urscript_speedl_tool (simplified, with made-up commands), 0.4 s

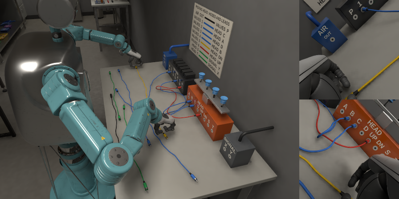R 71 702 678, 0 100 0, 92 1 40, 7, tips 18 31 106, 18 63 108, 6 44 74. L -93 702 1329, 0 100 -1, -97 0 -25, 8, tips 18 -31 106, 18 -63 108, 6 -44 74. Base. Camera 716, 0 60 80, 100 0 0

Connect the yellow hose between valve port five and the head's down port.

right: speedl(in_tool([0.006, 0.000, 0.038, -0.01, 0.01, 0.00]), a=5)
right: rq_move(236)
right: set_thumb([0.000, 0.000, 0.000])
right: set_index([0.000, 0.000, 0.000])
right: set_middle([0.000, 0.000, 0.000])
left: speedl(in_tool([0.008, 0.000, 0.038, 0.00, -0.01, 0.00]), a=5)
left: rq_move(234)
left: set_thumb([0.000, 0.000, 0.000])
left: set_index([0.000, 0.000, 0.000])
left: set_middle([0.000, 0.000, 0.000])
set_base([0.000, 0.000, 0.000])
